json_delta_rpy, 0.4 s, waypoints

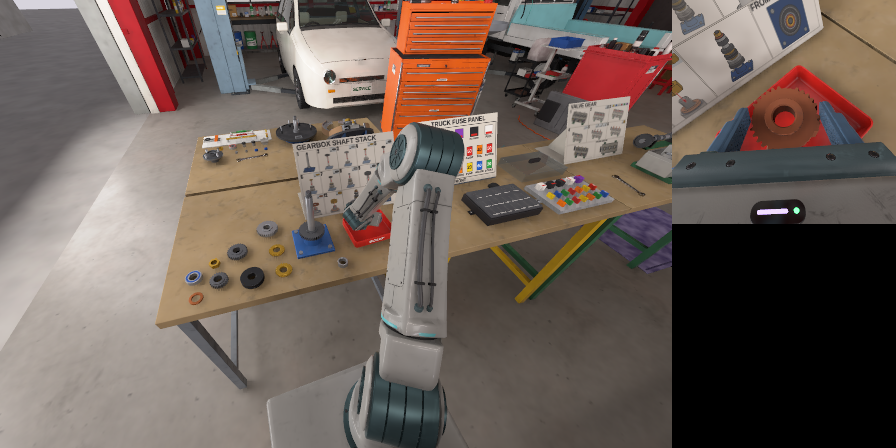R 640 -226 72, 59 -48 -65, -63 -78 0, 81. Camera 2 123 723, 68 -23 -69, -33 -95 0

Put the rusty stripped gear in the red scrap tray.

{"arm": {"position": {"x": -2.7, "y": 0.6, "z": -37.4}, "rotation": {"roll": -0.1, "pitch": -0.1, "yaw": -0.1}, "grip": 0.64}}
